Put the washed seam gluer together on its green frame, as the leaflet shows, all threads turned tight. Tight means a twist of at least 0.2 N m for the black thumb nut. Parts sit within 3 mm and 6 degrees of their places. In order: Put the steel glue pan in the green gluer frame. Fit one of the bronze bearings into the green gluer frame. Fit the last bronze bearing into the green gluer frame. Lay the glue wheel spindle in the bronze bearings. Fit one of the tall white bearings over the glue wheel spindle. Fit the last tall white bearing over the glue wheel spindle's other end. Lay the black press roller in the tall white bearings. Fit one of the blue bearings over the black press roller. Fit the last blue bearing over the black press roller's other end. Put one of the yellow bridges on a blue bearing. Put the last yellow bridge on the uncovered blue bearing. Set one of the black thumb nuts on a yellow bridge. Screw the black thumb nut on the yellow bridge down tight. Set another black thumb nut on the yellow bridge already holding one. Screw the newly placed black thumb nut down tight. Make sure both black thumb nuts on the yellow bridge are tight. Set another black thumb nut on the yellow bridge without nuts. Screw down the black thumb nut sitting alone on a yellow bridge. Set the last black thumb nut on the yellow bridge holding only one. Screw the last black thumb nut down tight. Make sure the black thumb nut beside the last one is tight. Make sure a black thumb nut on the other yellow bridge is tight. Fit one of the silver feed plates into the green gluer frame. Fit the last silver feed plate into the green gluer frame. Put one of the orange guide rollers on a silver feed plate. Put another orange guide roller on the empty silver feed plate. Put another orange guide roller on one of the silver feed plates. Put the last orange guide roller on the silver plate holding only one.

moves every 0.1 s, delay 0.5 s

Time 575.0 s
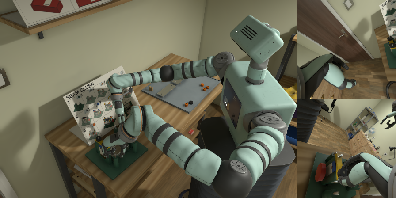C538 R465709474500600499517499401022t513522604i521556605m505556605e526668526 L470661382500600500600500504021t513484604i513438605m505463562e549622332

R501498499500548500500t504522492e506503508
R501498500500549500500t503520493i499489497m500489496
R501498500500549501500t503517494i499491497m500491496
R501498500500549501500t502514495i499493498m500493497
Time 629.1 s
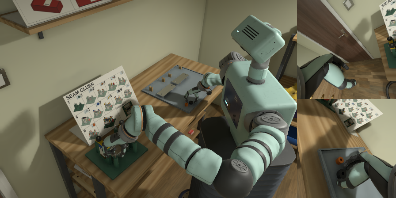C538 R570742557500600500402500519037t513515605i520564605m506564605e660686529 L471661382500600500600500504021t513484604i513438605m505463562e549622332

Rt500505500i500496500m500495500
Rt500504500i500496500m500495500
Rt500504500i500496500m500495500
Rt500505500i500496500m500495500
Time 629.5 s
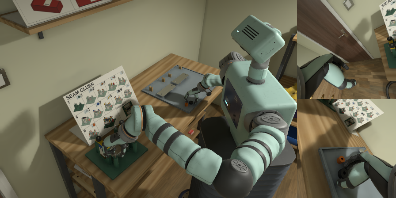C538 R570743557500600500402500519034t513516605i520563605m506563605e660686529 L471661382500600500600500504021t513484604i513438605m505463562e549622332

Rt500500499i500496500m500500499
Rt500500499m500501499
Rt500508498i500498499m500496498
Rt501515497i499496499m500493498
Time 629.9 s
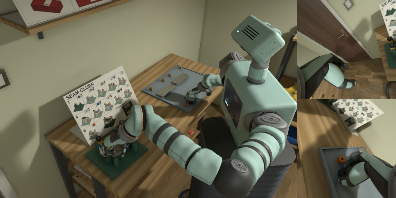C538 R570743557500600500402500519023t513521605i520557605m506556605e660686529 L471661382500600500600500504021t513484604i513438605m505463562e549622332

Rt501511498i499498499m500494499
Rt501511498i499496499
Rt501511497i499495499m499493498
hold
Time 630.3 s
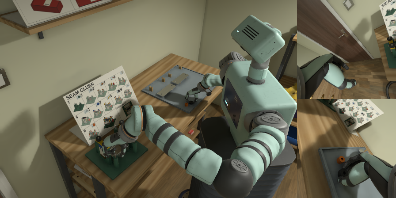C538 R570743557500600500402500519022t513520604i520555605m506556605e660686529 L471661382500600500600500504021t513484604i513438605m505463562e549622332

hold
R500491500
R500482499
R497474498500499500500
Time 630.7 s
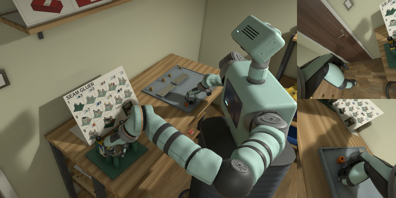C538 R570743557500600500402500519020t513523604i520555605m506555606e660686529 L471661382500600500600500504021t513484604i513438605m505463562e549622332

R492468496500496500500e500489517
R481471490500490500500e491494527
R470477485500485500500t500512497i500495498m500492497e480498537
R464481483499483500500t500513497i500494498e472501541
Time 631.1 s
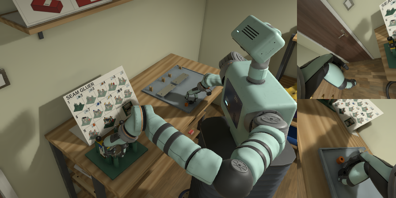C538 R569740557500600500402500519019t513523604i519555605m505555605e660685530 L471661382500600500600500504021t513484604i513438605m505463562e549622332

R463483482499483500500
R464485481500483500500t501514496
R464485481500482501500t501516495i499494498m500491496
R464484481499482501500
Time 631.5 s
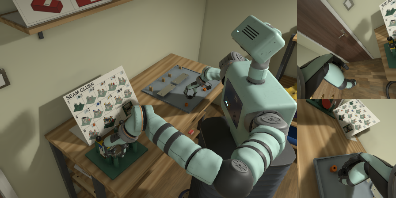C538 R563728554500600501400500508019t513523604i519555605m505555605e656682542 L471661382500600500600500504021t513484604i513438605m505463562e549622332

R464484481499482500500e452496530
R464484482500483500500
R465484482500483501500
R465485481499482501500
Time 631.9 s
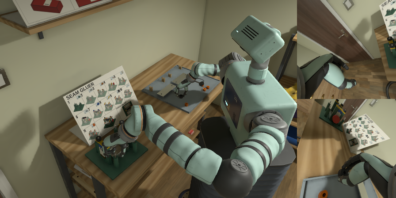C538 R547721546501600501402501482019t513523605i520554605m505555605e639681559 L471661382500600500600500504021t513484604i513438605m505463562e549622332

R465484481499482501500e448493512
R465484481500483501500e447496506
R465485480500483500500e448497502
R466485479499482500500e448498497
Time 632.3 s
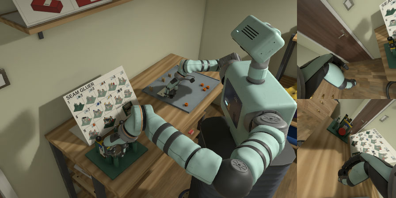C538 R530715538501600501410501456019t513523604i520554605m506555605e616678571 L471661382500600500600500504021t513484604i513438605m505463562e549622332

R467485478499482501500e450500492
R469486477499483501500e452501488
R471487476500483501500e453501485
R473488475500483501500t502516495m499490496e454501482
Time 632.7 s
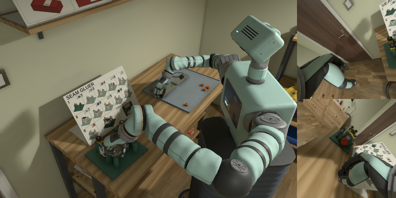C538 R514709530501600501426501433019t513523604i520554605m506555605e592675575 L471661382500600500600500504021t513484604i513438605m505463562e549622332

R474488473500483501500e456501479
R476489472500482501500
R478490470499482500500
R481492468500483500500
